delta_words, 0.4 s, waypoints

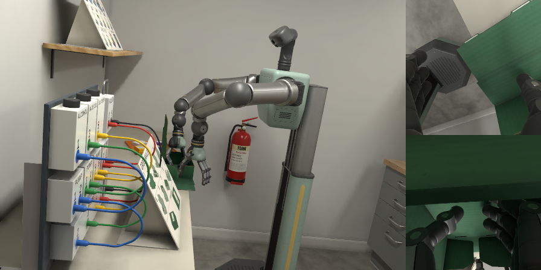R -69 571 1843, 6 93 -37, 99 0 17, 24, tips 0 -22 145, 23 20 146, 0 19 146, -23 20 147. L 27 545 1598, 0 100 0, -88 0 47, 116, tips 0 68 145, 23 -66 147, 0 -66 147, -23 -66 147. Base. Camera 1451, 3 21 98, 99 -13 0

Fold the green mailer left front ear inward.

R right 1 down 8 away 1 tipaway 0 open 1t500499500i500507503m500501500r500500500 L left 36 down 11 away 30 ccw 3 open 1t500500500i500500500m500500500r500500500 B500500500
